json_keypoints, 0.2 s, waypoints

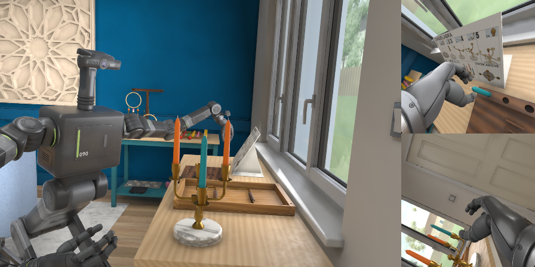R 583 -278 169, 11 90 41, 99 -15 5, 50, tips 15 14 125, 24 79 125, 6 79 125, -10 40 66, -21 39 59. L 166 877 215, 1 0 -100, -21 -98 0, 32, tips 15 -24 124, 24 -70 125, 7 -70 125, -10 -40 66, -21 -39 60. Base. Camera 1130 -647 499, -60 79 -14, 79 61 5
{"right": {"points": [569.0, -386.1, 119.2, 547.9, -272.5, 167.1, 617.3, -282.9, 170.8], "thumb": [14.8, 14.0, 124.6], "index": [23.5, 79.3, 125.2], "middle": [6.0, 79.0, 125.3], "ring": [-9.8, 40.2, 65.7], "little": [-21.3, 38.6, 59.2]}, "left": {"points": [164.9, 876.9, 334.6, 160.0, 852.0, 214.5, 171.0, 902.3, 214.7], "thumb": [14.7, -23.7, 124.1], "index": [23.8, -70.0, 125.4], "middle": [6.6, -70.4, 125.3], "ring": [-9.8, -40.2, 66.0], "little": [-21.4, -39.1, 59.5]}, "base": [0.0, 0.0, 0.000]}

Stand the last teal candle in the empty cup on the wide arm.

{"right": {"points": [569.0, -385.9, 119.2, 548.0, -272.3, 167.1, 617.2, -282.7, 170.7], "thumb": [14.8, 14.1, 124.6], "index": [23.5, 79.4, 125.2], "middle": [6.0, 78.9, 125.3], "ring": [-9.8, 41.0, 65.3], "little": [-21.0, 38.6, 59.2]}, "left": {"points": [165.0, 878.1, 307.0, 161.3, 858.7, 187.0, 169.8, 897.7, 187.1], "thumb": [14.7, -31.7, 124.1], "index": [23.8, -62.0, 125.4], "middle": [6.6, -61.3, 125.3], "ring": [-9.8, -40.3, 65.4], "little": [-21.3, -39.0, 59.9]}, "base": [0.0, -0.3, 0.000]}
